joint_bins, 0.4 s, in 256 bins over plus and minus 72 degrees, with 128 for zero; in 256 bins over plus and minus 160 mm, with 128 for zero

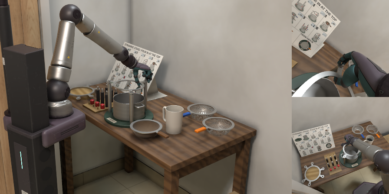R joints -19 29 -28 104 -3 4 19, 627 -59 185, 16 -8 -98, 94 -29 17, 43, tips 15 17 124, 24 75 126, 6 76 126, -10 43 56, -22 42 51. Torso joints 610. Base. Camera -1103 -1334 937, 75 55 -36, 59 -81 1

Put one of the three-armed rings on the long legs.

128 128 128 128 128 128 128 75 128 128 128 128 128 128 128 128 128 128 128 128 128 128 128 128 128 128 128
